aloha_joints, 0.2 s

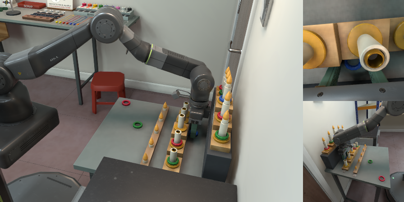R joints 67 71 38 0 71 15, 282 -684 20, 0 0 -100, 99 14 0, 51. Torso joints 420. Base. Camera -545 -816 680, 78 30 -54, 38 -93 4
[1.167, 1.235, 0.663, 0.001, 1.244, 0.262, 0.46, 0.420, 0.000, 0.000, 0.000]

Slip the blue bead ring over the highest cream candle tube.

[1.165, 1.241, 0.669, 0.001, 1.231, 0.263, 0.46, 0.420, 0.000, 0.000, 0.000]
